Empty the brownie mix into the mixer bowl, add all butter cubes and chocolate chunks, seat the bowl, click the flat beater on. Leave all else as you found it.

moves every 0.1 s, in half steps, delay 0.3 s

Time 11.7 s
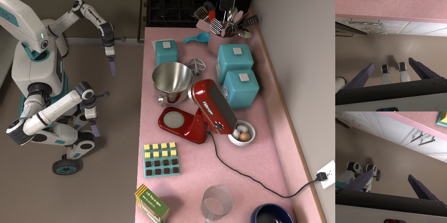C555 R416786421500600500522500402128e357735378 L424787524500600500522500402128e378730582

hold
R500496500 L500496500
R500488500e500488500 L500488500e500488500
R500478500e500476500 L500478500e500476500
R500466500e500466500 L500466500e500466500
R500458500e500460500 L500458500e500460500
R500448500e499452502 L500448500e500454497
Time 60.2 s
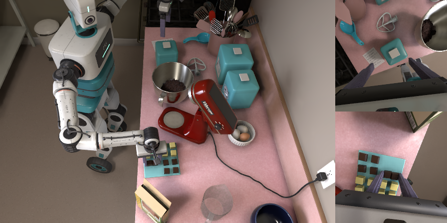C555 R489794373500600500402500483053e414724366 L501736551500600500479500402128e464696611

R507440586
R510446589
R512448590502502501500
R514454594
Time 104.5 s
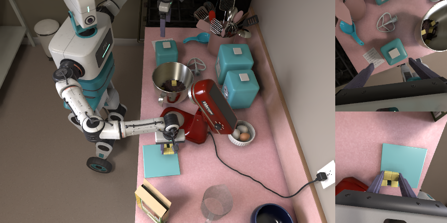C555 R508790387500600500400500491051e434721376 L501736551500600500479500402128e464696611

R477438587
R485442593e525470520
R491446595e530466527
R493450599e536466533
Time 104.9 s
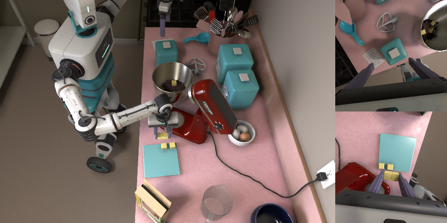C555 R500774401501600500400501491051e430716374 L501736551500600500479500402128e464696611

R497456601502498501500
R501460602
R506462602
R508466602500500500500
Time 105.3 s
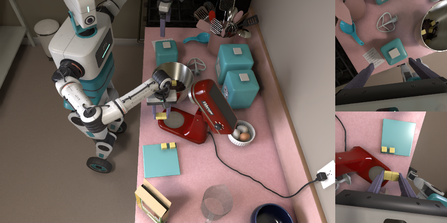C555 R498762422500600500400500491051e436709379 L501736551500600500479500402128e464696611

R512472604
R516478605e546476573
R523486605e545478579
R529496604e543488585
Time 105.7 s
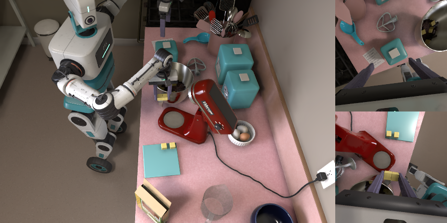C555 R499755444500600500400500490051e446703390 L501736551500600500479500402128e464696611

R537510600e540500588
R544524593e536508590
R550544578
R556564560501498498500
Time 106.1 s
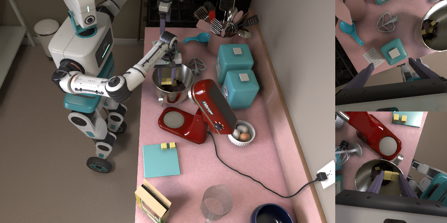C555 R505752467500600500401500490051e457699408 L501737551500600500479500402128e464696611

R552582534
R543594516
R527590504
R510574500
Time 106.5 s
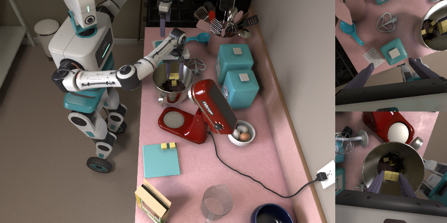C555 R515763483499600500401499489051e464704427 L501736552500600500479500402128e464696611

R501542498
hold
hold
hold
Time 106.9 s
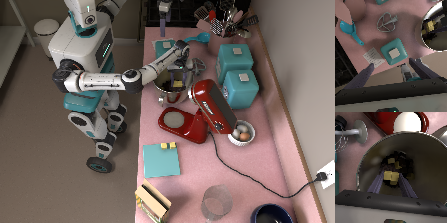C555 R520781484500600500401500489051e467714431 L501736551500600500479500402128e464696611

hold
R500500500500500500509
hold
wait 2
R500486500e499488502
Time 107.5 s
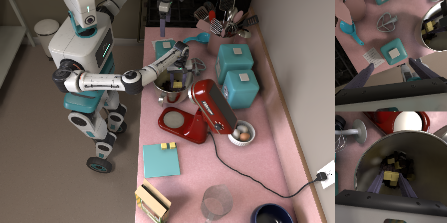C555 R520781484500600500401500489051e467715431 L501736551500600500479500402128e464696611

R500460500e497470505
R497432498500500500521
R490412493
R481406482
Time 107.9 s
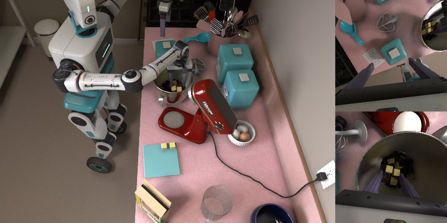C555 R520779484500600500401500489060e467714431 L501736551500600500479500402128e464696611

R468414462
R457430443
R453452425500498500500e471472417
R451474413e465484408
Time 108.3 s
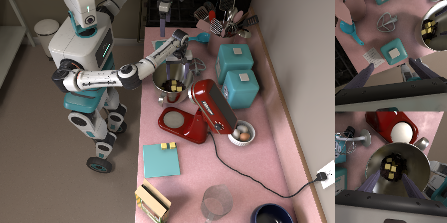C555 R517760481500600500401500489081e465705430 L501737552500600500479500402128e464696611

R454494406e460496408
R458508404
R462518402
R467524402500498503500
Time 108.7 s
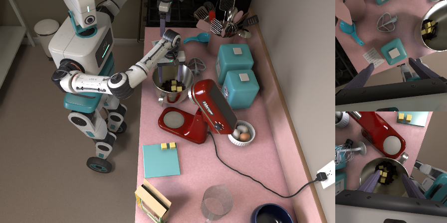C555 R507751465501600500401501488081e458699412 L501736551500600500479500402128e464696611

R471532403
R477538405
R483544407
R490550407e455526453
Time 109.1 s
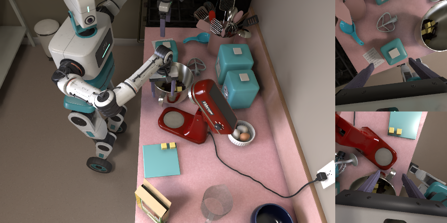C555 R499755443501600501401501487081e448702393 L501736551500600500479500402128e464696611

R498554410497498500500e459526461
R507556414e467524471
R517562418
R526564423
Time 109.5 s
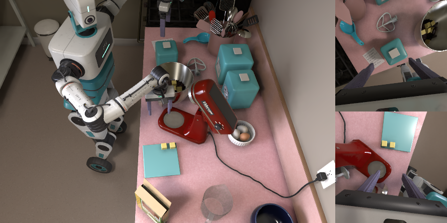C555 R496765423500600501401500487081e437709380 L501736551500600500479500402128e464696611

R538566429500500500500
R545564441
R541556456
R531538470
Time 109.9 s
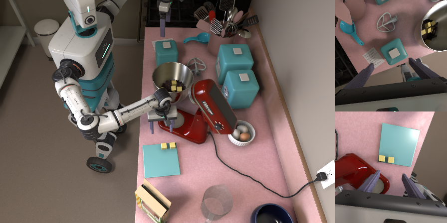C555 R500779405500600500401500486081e432715375 L501736551500600500479500402128e464696611

R517516487
hold
hold
hold
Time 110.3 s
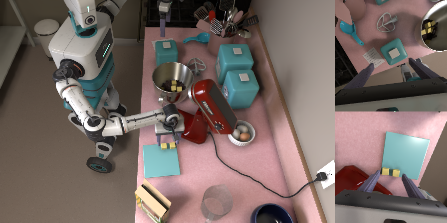C555 R508789397500600501401500486081e435720377 L501736551500600500479500402128e464696611

R500500500
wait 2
R500516500
R500532500500498500500
R500542500
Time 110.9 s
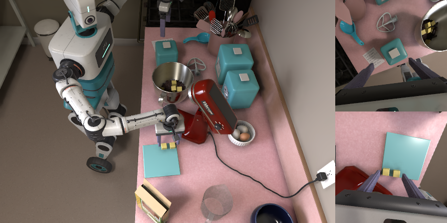C555 R508789397500600500401500486081e436721377 L501736551500600500479500402128e464696611

R500538500
R500524500
hold
hold
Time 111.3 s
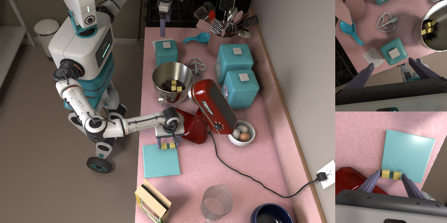C555 R508796397500600500401500485081e436723377 L501736551500600500479500402128e464696611

R500498500500500500468
hold
R500500500
hold
hold
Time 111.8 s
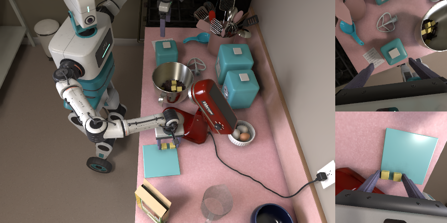C555 R508798397500600500401500485081e436724377 L501736551500600500479500402128e464696611

hold
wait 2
R499474502
R494446505e497474498
R479426519e486460492
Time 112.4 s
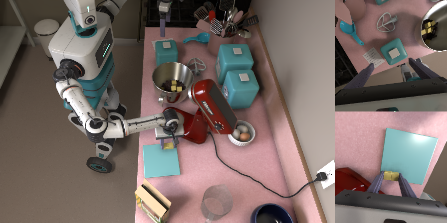C555 R508798397500600500401500485051e436724377 L501736551500600500479500402128e464696611

R466422534e484462491
R464422550499502502500
R470426562
R476432571
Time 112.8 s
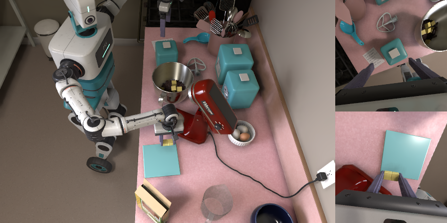C555 R506788399500600500401500485051e434719376 L501737551500600500479500402128e464696611

R480436576
R483440582
R488444585502502501500
R492448587
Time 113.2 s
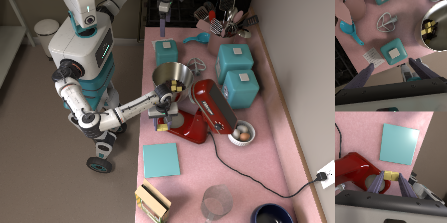C555 R499772411500600499401500486051e434713376 L501736551500600500479500402128e464696611

R494452591e534464542
R495458593500500500500
R499462595
R502470597
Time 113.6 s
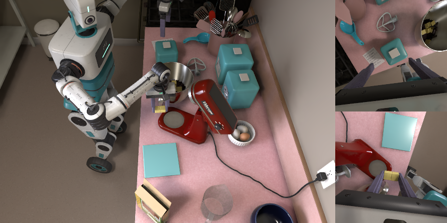C555 R496759430500600500401500487051e440707383 L501736551500600500479500402128e464696611

R505478600
R509488600501502498500
R512500600e536486573
R517518596e535496574
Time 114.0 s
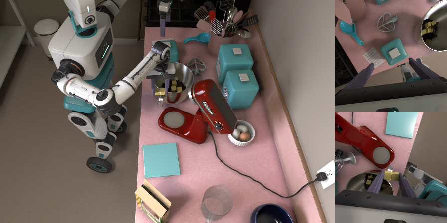C555 R496751450500600499401500487051e449700395 L501736551500600500479500402128e464696611

R523538588e535510572
R526560573e530524558
R528576557503502500500
R525588537
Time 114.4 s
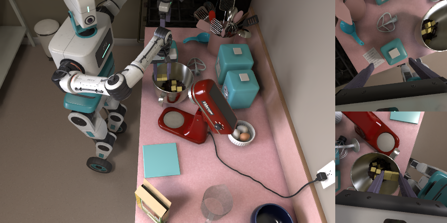C555 R499751472500600499401500488051e457698411 L501736551500600500479500402128e464696611

R519592521
R510584510
R505566503
R500536500
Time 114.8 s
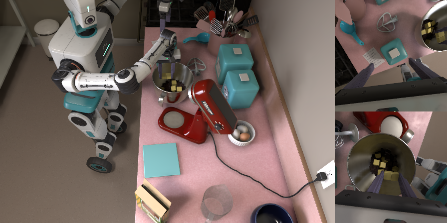C555 R504767485499600500401499489051e464705422 L501736551500600500479500402128e464696611

R500512500
hold
hold
hold
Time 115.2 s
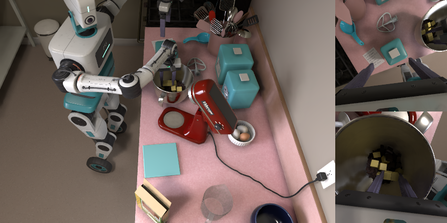C555 R505781486500600500401500489051e465713423 L501736551500600500479500402128e464696611

hold
hold
hold
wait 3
R500500500500500500509
